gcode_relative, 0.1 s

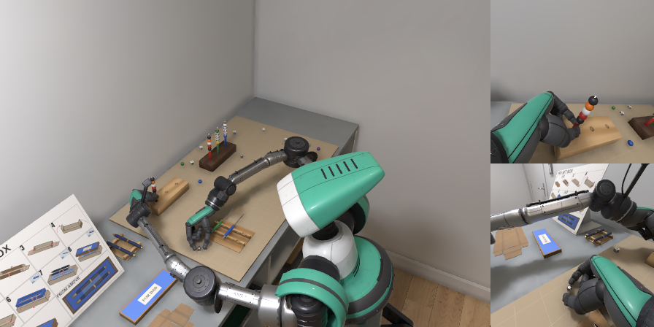R 508 21 23, -29 51 -81, 87 49 0, 9, tips 15 29 125, 15 63 126, 7 44 74, -10 40 66, -21 39 60. L 751 -99 77, -15 -84 -52, -98 18 0, 0, tips 15 -36 124, 16 -55 126, 7 -44 64, -9 -41 57, -22 -41 52. Base. Camera 10 906 1092, 29 -76 -58, -93 -36 1

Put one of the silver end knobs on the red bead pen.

T1 G91 G1 X0.0 Y0.0 Z0.0 A0.0 B0.0 C0.0 S0.0
T1 M100 (thumb) -0.1 1.9 0.3
T1 M100 (index) 0.0 -2.0 0.0
